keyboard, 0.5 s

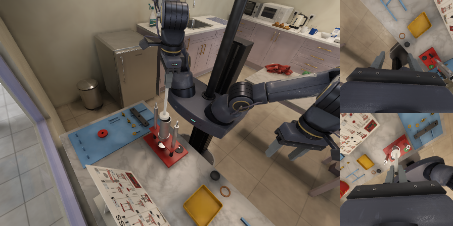R 22 324 494, 0 100 0, -22 0 98, 11. L 392 397 253, 0 100 0, -99 0 12, 63. Base. Camera 762, 7 70 72, 100 -9 0

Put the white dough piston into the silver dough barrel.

R> d5 f11 s1 x3
